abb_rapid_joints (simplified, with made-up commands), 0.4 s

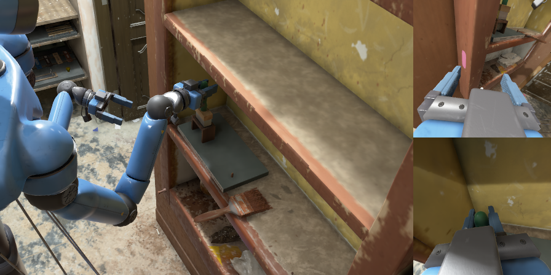R joints -33 27 116 -13 -64 7, 636 85 1376, 92 35 -18, 35 -94 1, 29. L joints 55 -5 119 80 -102 -69, 416 326 1163, 72 -65 -24, -67 -75 0, 94. Torso joints 826. Base. Camera 54 -920 2235, 37 63 -68, 88 -47 4
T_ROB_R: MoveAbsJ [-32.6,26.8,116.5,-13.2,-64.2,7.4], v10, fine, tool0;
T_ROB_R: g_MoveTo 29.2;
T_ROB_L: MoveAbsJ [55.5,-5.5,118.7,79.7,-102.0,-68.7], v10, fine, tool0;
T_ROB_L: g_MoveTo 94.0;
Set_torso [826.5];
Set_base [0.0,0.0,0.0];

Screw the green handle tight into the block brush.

T_ROB_R: MoveAbsJ [-44.4,34.1,102.3,-58.2,-76.0,36.1], v500, fine, tool0;
T_ROB_R: g_MoveTo 0.0;
T_ROB_L: MoveAbsJ [55.4,-5.4,118.6,79.7,-101.9,-68.7], v10, fine, tool0;
